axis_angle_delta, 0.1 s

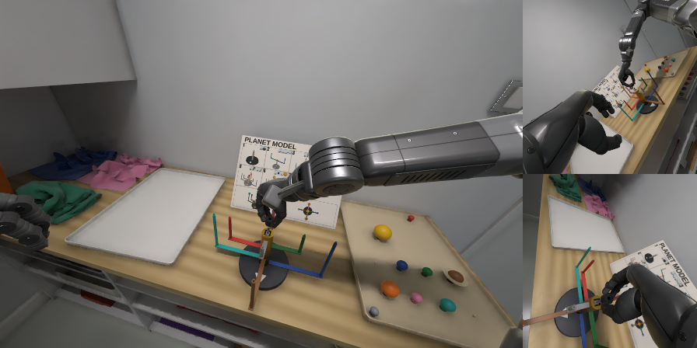R 431 -190 957, 0 0 -100, 97 25 0, 12, tips 15 31 124, 24 58 125, 5 59 125, -10 43 56, -22 41 51. L 375 169 1078, 16 -39 -91, -33 84 -42, 42, tips 15 -18 124, 24 -75 125, 6 -75 125, -10 -40 66, -22 -39 59. Base. Head -23 23. Camera 170 -35 1275, 77 -36 -53, -38 -92 7

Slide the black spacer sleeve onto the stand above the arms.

right position: 0.1 0.0 -0.6; rotation: -0.42 -0.91 0.00 1.0; gripper: 0.0; thumb: 0.1 1.5 -0.5; index: -0.1 -0.7 -0.2; middle: 0.0 -0.8 -0.3; ring: 0.0 0.0 0.0; little: 0.0 0.0 0.0
left position: 0.0 0.0 0.0; rotation: 0.61 -0.79 -0.07 0.1; gripper: 4.2; thumb: 0.0 0.0 0.0; index: 0.0 -0.1 0.1; middle: 0.0 -0.1 0.0; ring: 0.0 0.0 0.0; little: 0.0 0.0 -0.1
base: 0.0 0.0 0.0
